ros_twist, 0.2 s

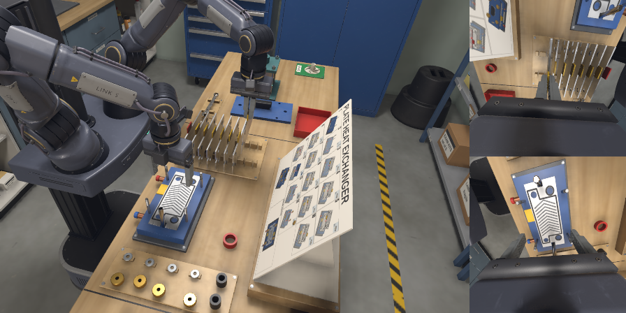R 389 -212 141, 0 0 -100, 99 -13 -1, 92. L 536 43 195, -2 -1 -100, -100 -2 2, 3. Base. Camera 668 -753 756, -15 72 -67, 97 24 4

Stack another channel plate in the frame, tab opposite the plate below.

right_twist: {linear: {x: -0.005, y: 0.035, z: 0.111}, angular: {x: 0.00, y: -0.01, z: -1.12}}
right_gripper: {position: 0.092}
left_twist: {linear: {x: -0.046, y: -0.025, z: 0.069}, angular: {x: -0.07, y: 0.54, z: 0.53}}
left_gripper: {position: 0.000}
cmd_vel: {linear: {x: 0.000, y: 0.000}, angular: {z: 0.00}}
